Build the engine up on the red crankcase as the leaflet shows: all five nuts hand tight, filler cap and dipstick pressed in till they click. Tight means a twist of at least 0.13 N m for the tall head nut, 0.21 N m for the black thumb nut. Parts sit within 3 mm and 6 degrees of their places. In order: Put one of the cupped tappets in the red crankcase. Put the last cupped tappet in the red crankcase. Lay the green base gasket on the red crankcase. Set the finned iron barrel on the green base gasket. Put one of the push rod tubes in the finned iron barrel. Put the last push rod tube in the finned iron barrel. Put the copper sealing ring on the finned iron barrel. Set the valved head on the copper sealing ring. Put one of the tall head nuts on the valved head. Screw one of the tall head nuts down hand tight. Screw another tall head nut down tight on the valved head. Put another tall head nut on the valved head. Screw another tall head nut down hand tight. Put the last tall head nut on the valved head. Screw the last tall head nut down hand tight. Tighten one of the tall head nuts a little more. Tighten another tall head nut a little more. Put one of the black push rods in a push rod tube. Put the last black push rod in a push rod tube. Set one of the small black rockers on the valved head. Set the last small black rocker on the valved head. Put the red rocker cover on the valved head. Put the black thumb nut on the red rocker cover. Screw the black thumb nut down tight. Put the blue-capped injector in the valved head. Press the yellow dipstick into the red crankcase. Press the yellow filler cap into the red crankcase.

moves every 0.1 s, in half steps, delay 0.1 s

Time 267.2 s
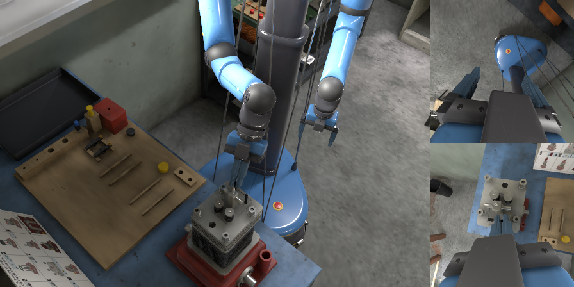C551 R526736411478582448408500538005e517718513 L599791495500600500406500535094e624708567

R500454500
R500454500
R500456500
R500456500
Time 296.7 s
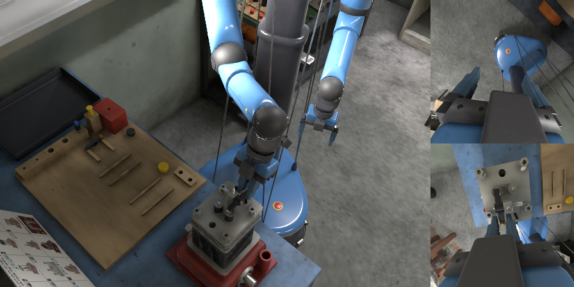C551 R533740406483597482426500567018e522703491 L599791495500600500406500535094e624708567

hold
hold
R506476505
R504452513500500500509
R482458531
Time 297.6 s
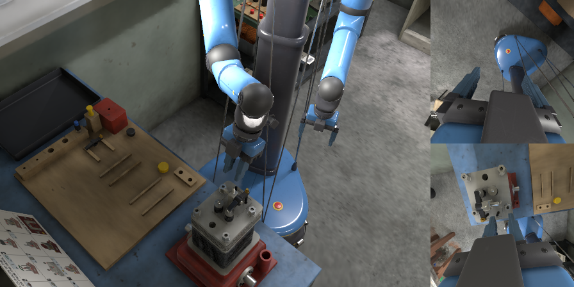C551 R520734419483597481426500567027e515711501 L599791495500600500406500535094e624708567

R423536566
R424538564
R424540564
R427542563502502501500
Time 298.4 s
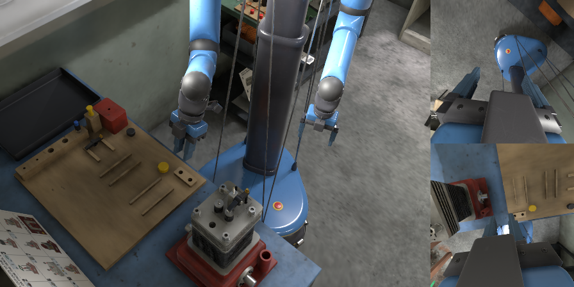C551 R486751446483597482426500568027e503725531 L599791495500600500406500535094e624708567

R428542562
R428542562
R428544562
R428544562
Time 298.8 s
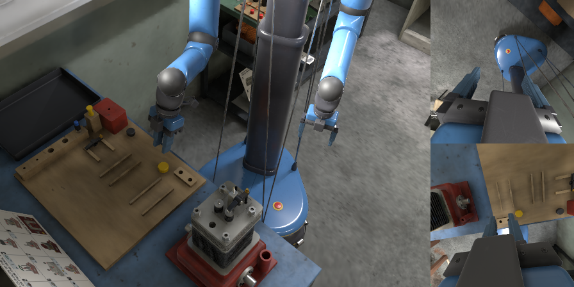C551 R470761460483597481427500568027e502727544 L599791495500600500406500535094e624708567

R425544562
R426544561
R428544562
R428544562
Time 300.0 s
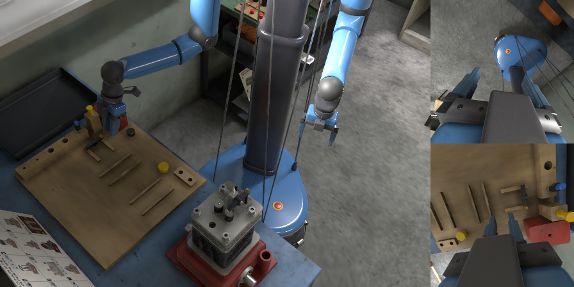C551 R420791499483597481427501569027e500727549 L599791495500600500406500535094e624708567

R435546552501502503500
R457544536
R476540519
R490528506
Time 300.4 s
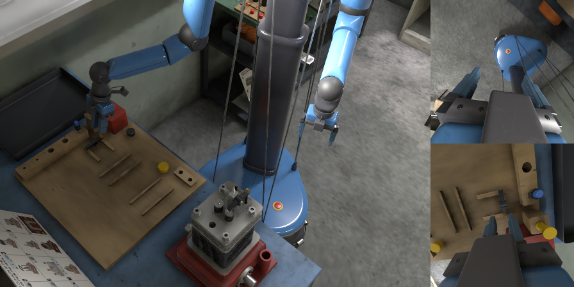C551 R410800507482597481428500569027e494726547 L599791495500600500406500535094e624708567

R497518501
R501510498
R499504497
hold
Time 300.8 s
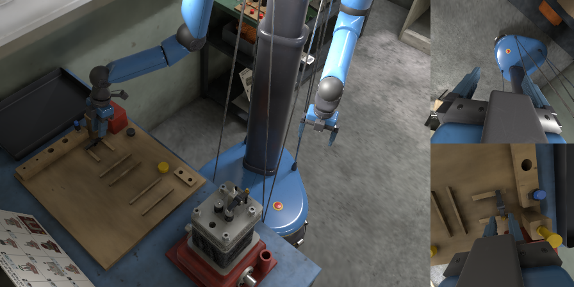C551 R410804507482597482428500569027e492726546 L599791495500600500406500535094e624708567

R500500500
hold
R500500500
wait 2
R499518502500498500500
R499534502500496500500
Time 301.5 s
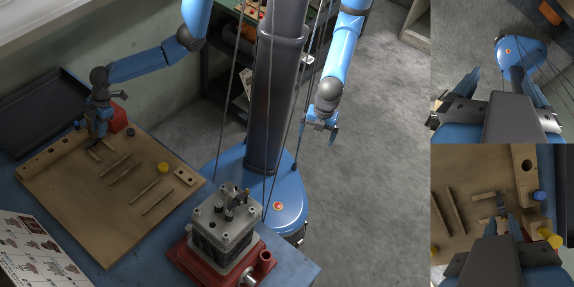C551 R410804507482597482428499569027e492726546 L599791495500600500406500535094e624708567

R499538502500494500500
R499532502
R502518501
hold
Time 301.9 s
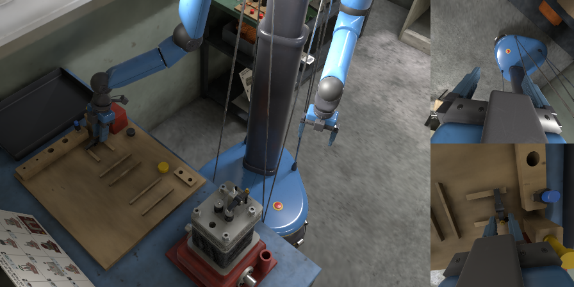C551 R409811508483597481426500567027e489726545 L599791495500600500406500535094e624708567

hold
R500498500500498500473
hold
hold
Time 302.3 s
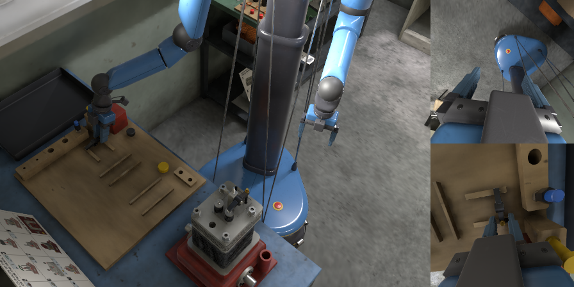C551 R410812508483597481425500566027e489726545 L599791495500600500406500535094e624708567

hold
hold
hold
hold
hold
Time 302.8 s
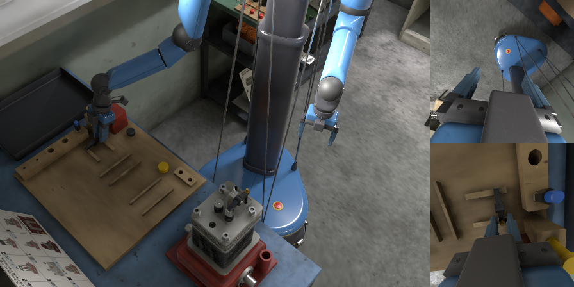C551 R410812508483597481425500566014e489726545 L599791495500600500406500535094e624708567

hold
hold
R505476496
R514452487
R536444469
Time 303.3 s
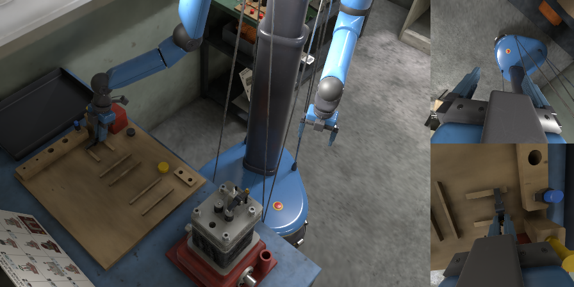C551 R410808507483597481425499566011e492726546 L599791495500600500406500535094e624708567

R558446453
R568448443
R572450438
R573452437
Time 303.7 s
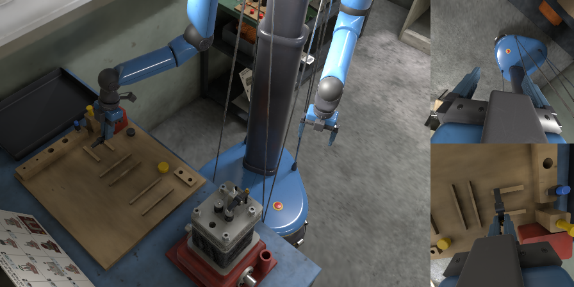C551 R423797497482597481425499566011e502727549 L599791495500600500406500535094e624708567

R573452437
R573452437
R574452435
R574452435
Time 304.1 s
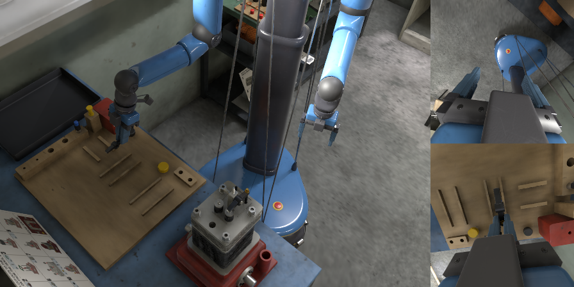C551 R440786483482597481425499566011e505727552 L599791495500600500406500535094e624708567

R574452435
R573452437
R573450437
R573450434
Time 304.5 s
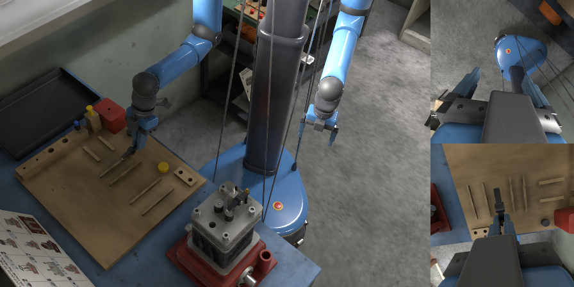C551 R456775470482597481425499566011e504727550 L599791495500600500406500535094e624708567

R573452434499500497500
R574452435
R574450435
R574450435
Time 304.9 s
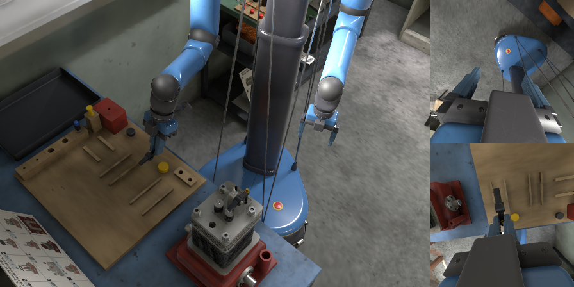C551 R473765457483597481425500566011e502726541 L599791495500600500406500535094e624708567

R574450435
R574450435
R574450435
R573450437
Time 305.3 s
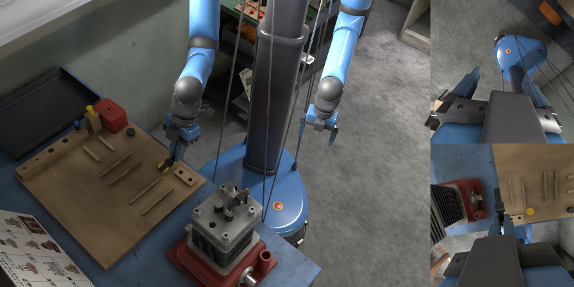C551 R487755444483597481425500566011e503725531 L599791495500600500406500535094e624708567

R573450437498500499500
R573450437
R573450437
R572450438
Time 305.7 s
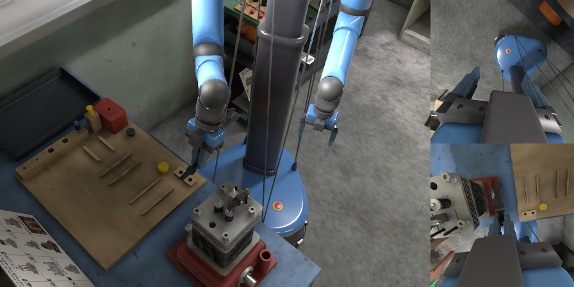C551 R506743429483597481425500567011e509718511 L599791495500600500406500535094e624708567

R569456441
R555480454
R536504469
R517516484499500497500
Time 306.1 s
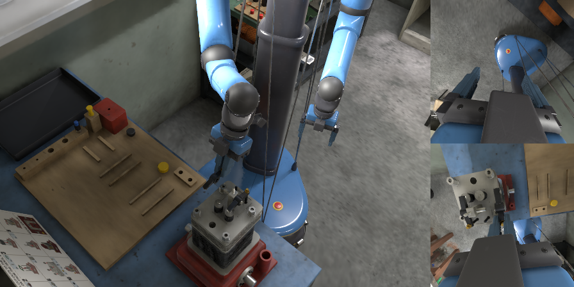C551 R520737418483597481425500567011e515711501 L599791495500600500406500535094e624708567

R508514493
R501510498
R500506500
hold
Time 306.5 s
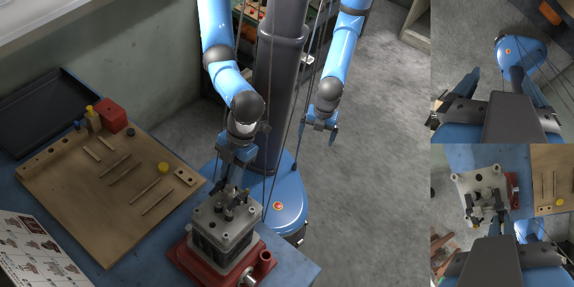C551 R521740416484597481425501567011e515711501 L599791495500600500406500535094e624708567

hold
hold
hold
hold
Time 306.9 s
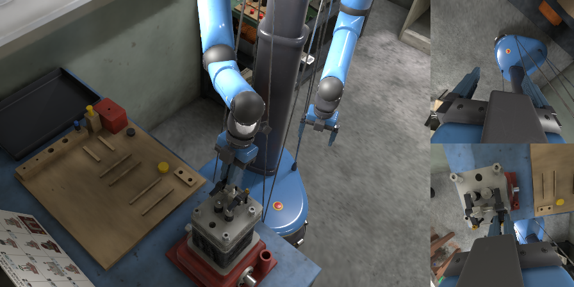C551 R521740416484597481425501567011e515711501 L599791495500600500406500535094e624708567

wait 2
R503500499499500502500
R503498499498502504500
R504498497
R505498496
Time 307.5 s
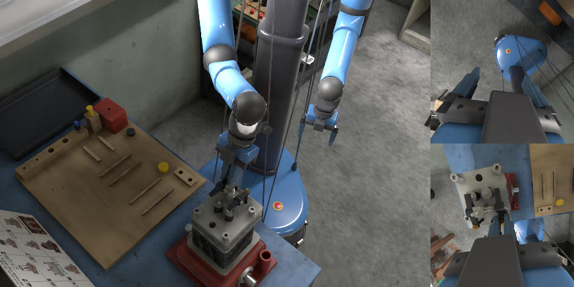C551 R522740416483596480426501567011e516711501 L599791495500600500406500535094e624708567

R505498494
R507498495
R509500491
R513498489
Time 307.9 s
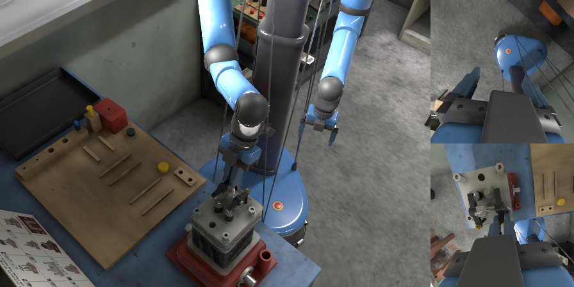C551 R523740414483596480426501567011e517710500 L599791495500600500406500535094e624708567

R514498487
R513498489500500500500
R510498494
R506498497
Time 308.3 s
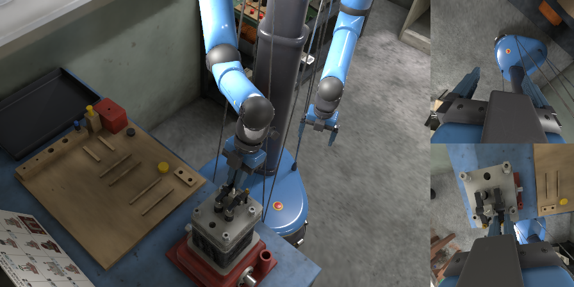C551 R526740412483597480426500567011e518708497 L599791495500600500406500535094e624708567

hold
R500498500
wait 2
R500500500500500500510
R500500500500500500507
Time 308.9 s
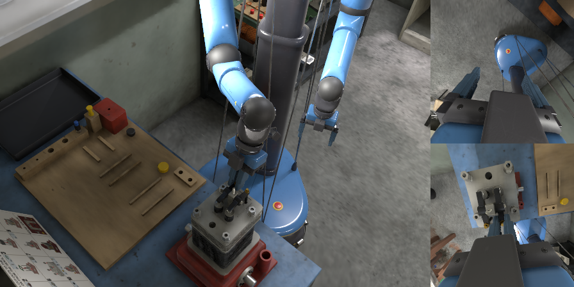C551 R526740412483597480426501567011e518708497 L599791495500600500406500535094e624708567

hold
hold
hold
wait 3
R505474507
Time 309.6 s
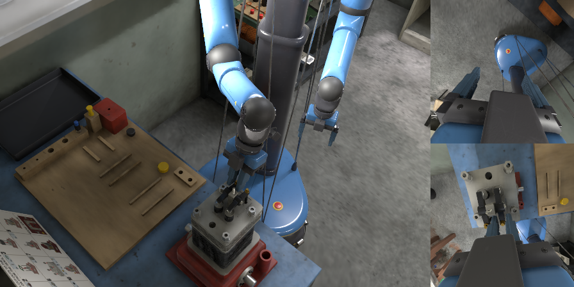C551 R526740412483597480426501567018e518708497 L599791495500600500406500535094e624708567

R505452516499502502500
R484468535498510504500
R457500557498518504500
R437522569497524505500
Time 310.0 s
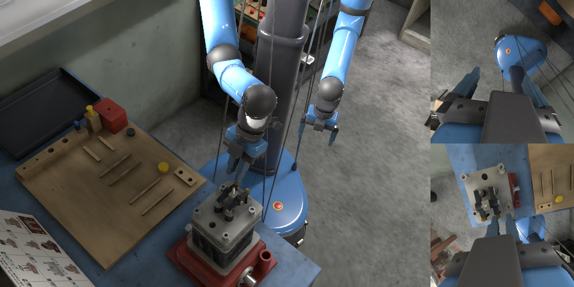C551 R523734419480596480431500572018e517711501 L599791495500600500406500535094e624708567

R428532573496528507500
R427536575496528507500
R430536574496526507540
R430536574498528508540
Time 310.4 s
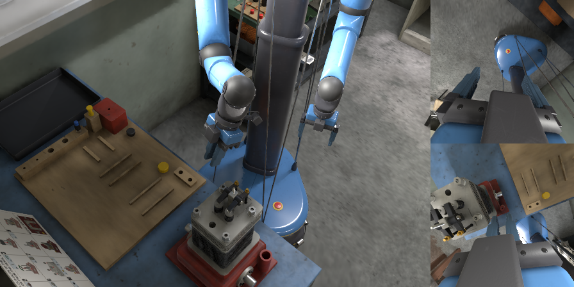C551 R507742435472594482447500585018e511720517 L599791495500600500406500535094e624708567

R431536577501530507540
R431536577503530506540
R431536577505530507540
R428536578505530507537
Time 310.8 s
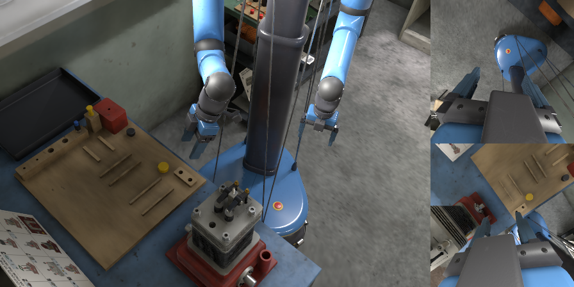C551 R491750451464593491468497595058e506725531 L599791495500600500406500535094e624708567

R430536579504530505500
R431536577503528506500
R432536575503528508500
R434534576500528509500
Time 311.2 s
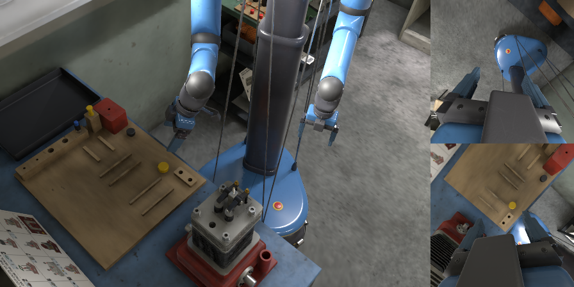C551 R475758468459591501489494599094e504727544 L599791495500600500406500535094e624708567

R431534577498528508500
R431536577501528507500
R434536576501528507500
R434534576501528507500
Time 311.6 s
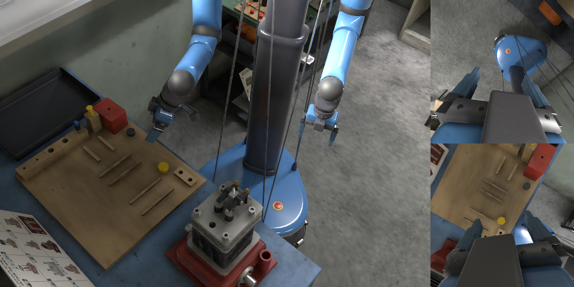C551 R462765483456589509509494599094e505727553 L599791495500600500406500535094e624708567

R431534577500528509500
R431536577500528509500
R434536576501528507500
R434534576501528507500
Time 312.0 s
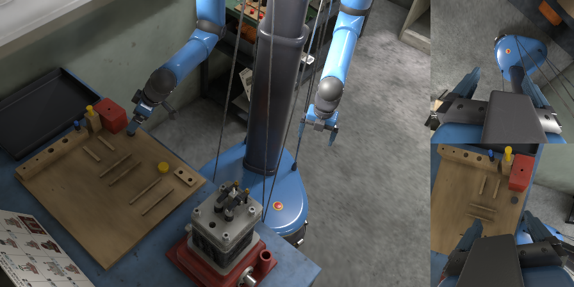C551 R444774502454587520533495594094e509727560 L599791495500600500406500535094e624708567

R432534575500528509500
R432536575500528509500
R432536575501528507500
R435536572501528507500
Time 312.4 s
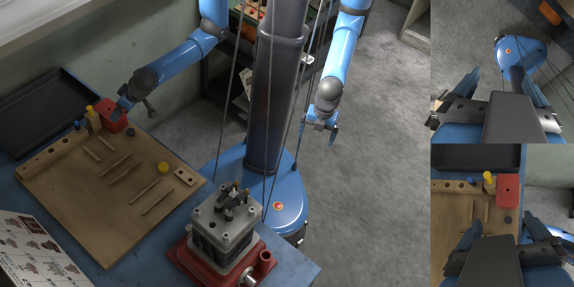C551 R429782518455584530553498585094e511727558 L599791495500600500406500535094e624708567

R439538565498526508500
R458540546499516506500
R476538524501508503500
R490528506
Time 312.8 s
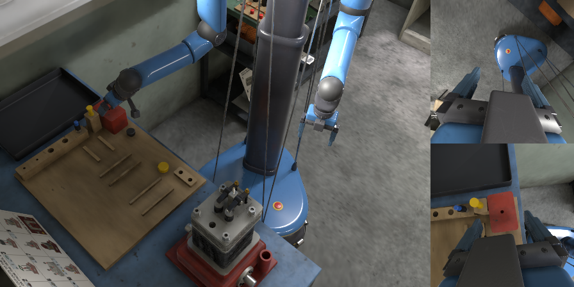C551 R420791529457583535564500577094e509727554 L599791495500600500406500535094e624708567

R497518501
R500510500
R500506500
hold
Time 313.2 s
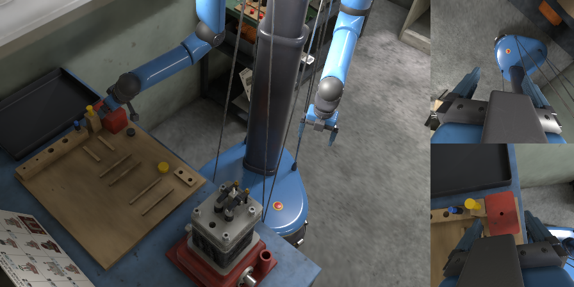C551 R419793529457583536564500577094e508727554 L599791495500600500406500535094e624708567

hold
hold
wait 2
R501514498
R501530498
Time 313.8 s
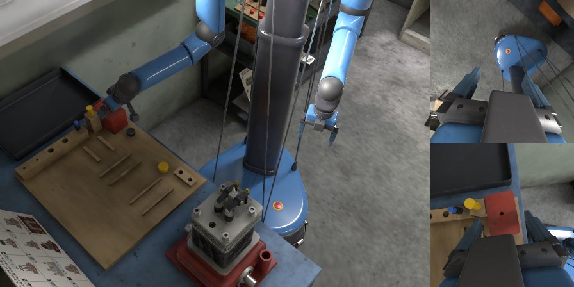C551 R419794529457583536564500577094e508727554 L599791495500600500406500535094e624708567

R498538499
R500536500500498500500
R500532500
R500526500
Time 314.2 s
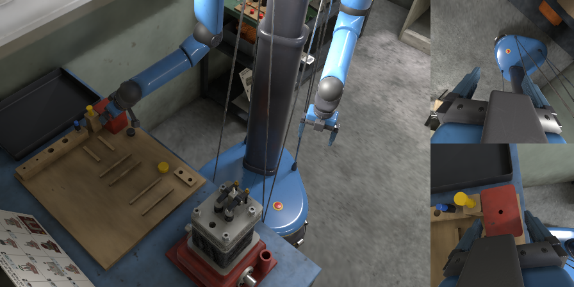C551 R419803528456583535563500578094e506727552 L599791495500600500406500535094e624708567

R500514500
hold
hold
R502500501500500500460
R502500501500500500460
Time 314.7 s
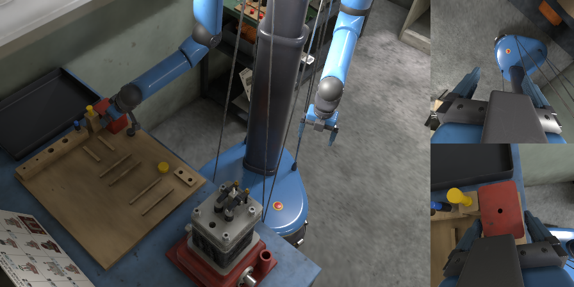C551 R419805528456583535563500578094e505727552 L599791495500600500406500535094e624708567

R500500500500500500460
hold
hold
R500498500500500500460
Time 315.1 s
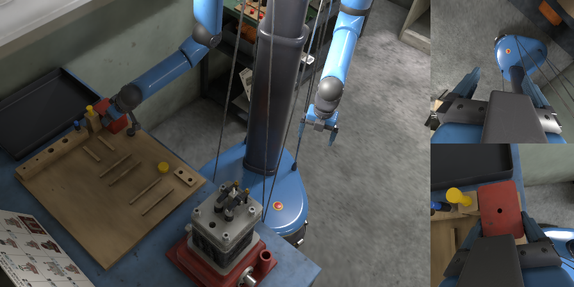C551 R419805528456583535563500578078e505727552 L599791495500600500406500535094e624708567

R500498500500500500490
R500498500500500500490
R500498500500500500490
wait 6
R498498499
hold
hold
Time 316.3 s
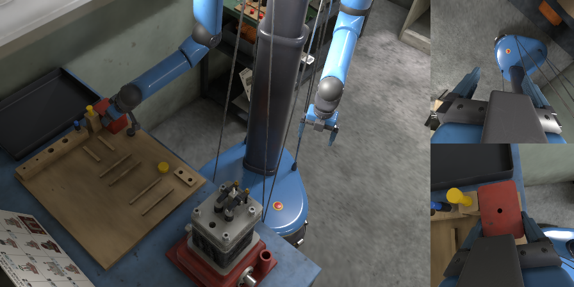C551 R419805528457583535563500578078e505727551 L599791495500600500406500535094e624708567

hold
R507476499
R517454498500498500500
R541448490500494500500
R567452483500488500500
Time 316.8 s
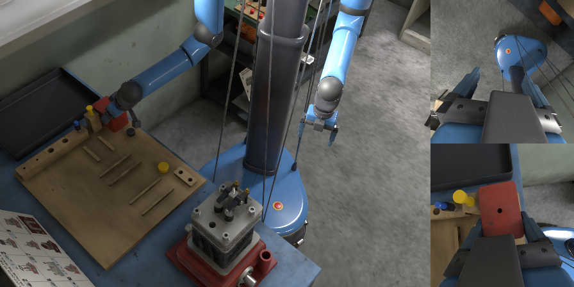C551 R422798528456583534562500578078e510727555 L599791495500600500406500535094e624708567

R583454482502484501500
R589458481502484501500
R590460479500486500500
R590462479500484500500
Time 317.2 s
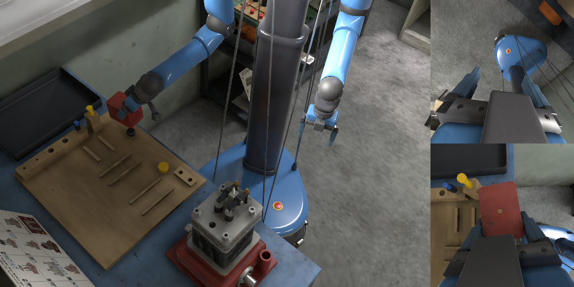C551 R440789524452583530553500585078e518724569 L599791495500600500406500535094e624708567

R591462477500484500500
R588460474500484500500
R582456464500482500500
R575454451501480498500
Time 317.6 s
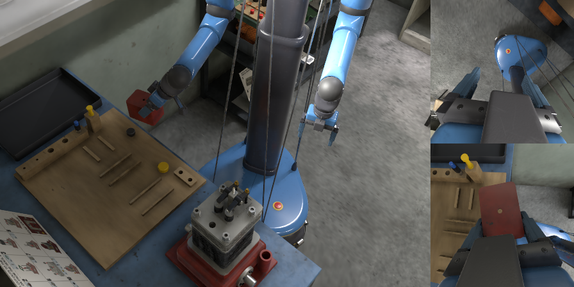C551 R457781520449583524544501590078e515722579 L599791495500600500406500535094e624708567

R557456433501476498500
R536458417500474500500
R510462406500476500500
R486466401500478500500
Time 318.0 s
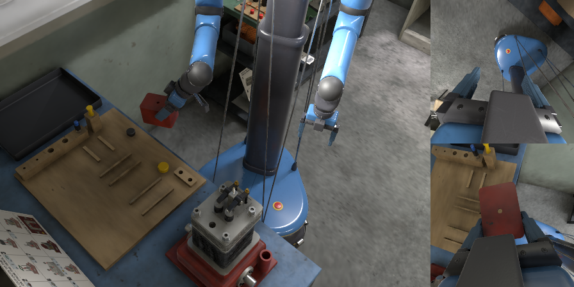C551 R471770504446583514525500597078e505724573 L599791495500600500406500535094e624708567

R468474405500480500500
R459480414500482500500
R463484433499486502500
R471488456499490502500
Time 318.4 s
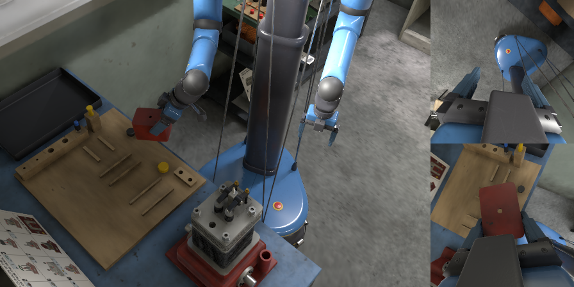C551 R464765484445583506511500599078e506727558 L599791495500600500406500535094e624708567

R486494479
hold
R502498501
hold
